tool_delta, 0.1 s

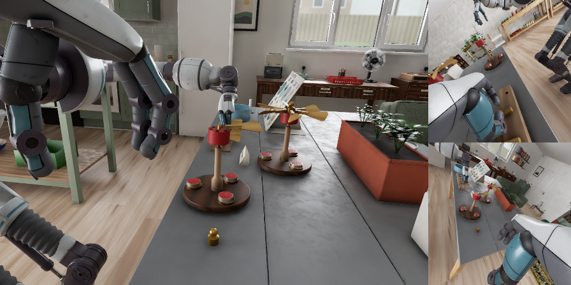R -115 103 262, 0 100 0, 79 0 61, 80, tips 21 8 153, 34 108 155, 9 108 155. L 51 355 1108, 0 100 -7, -1 7 100, 5, tips 24 -41 133, 27 -77 135, 8 -55 92. Base. Camera 406, 1 34 94, 100 -3 0

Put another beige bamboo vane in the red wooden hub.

R500500500500500500501t500500500i500500500m500500500 L500500506499499500499t500500500i500500500m500500500 B500500500
